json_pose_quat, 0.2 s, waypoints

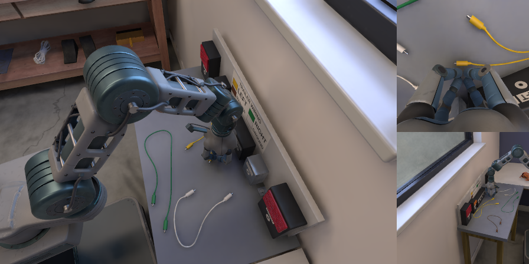R 625 -5 840, 0 0 -100, 99 12 0, 12, tips 0 -15 157, 15 0 157, 0 15 157, -15 0 157. Base. Camera 410 -312 1556, 23 49 -84, 91 -41 0
{"arm": {"position": [0.625, -0.005, 0.840], "rotation": [0.000, 0.663, 0.749, 0.000], "gripper": 0.012, "thumb": [0.000, -0.015, 0.157], "index": [0.015, 0.000, 0.157], "middle": [0.000, 0.015, 0.157], "ring": [-0.015, 0.000, 0.157]}, "base": [0.000, 0.000, 0.000]}

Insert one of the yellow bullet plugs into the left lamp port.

{"arm": {"position": [0.613, 0.002, 0.838], "rotation": [-0.002, 0.662, 0.750, 0.001], "index": [0.016, 0.000, 0.158], "middle": [0.000, 0.016, 0.158], "ring": [-0.016, 0.000, 0.158]}, "base": [0.000, 0.000, -0.001]}
